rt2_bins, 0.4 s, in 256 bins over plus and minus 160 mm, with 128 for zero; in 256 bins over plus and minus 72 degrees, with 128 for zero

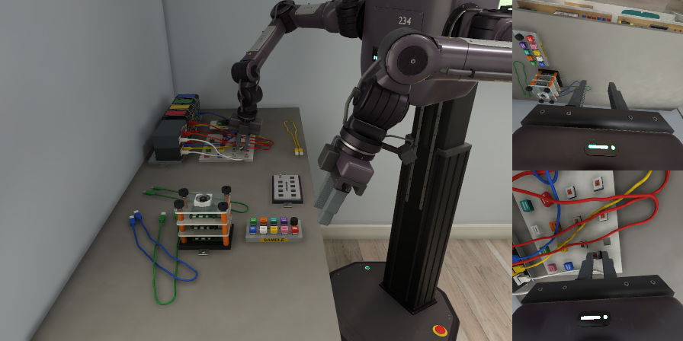R 366 -438 38, 9 -20 -97, -80 57 -19, 16. L 555 293 249, 34 -17 -93, 47 88 1, 40. Base. Camera 922 760 640, -40 -79 -47, -88 47 -3

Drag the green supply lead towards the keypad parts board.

0 131 130 125 118 128 129 225 128 128 128 128 128 128 162 128 128 128
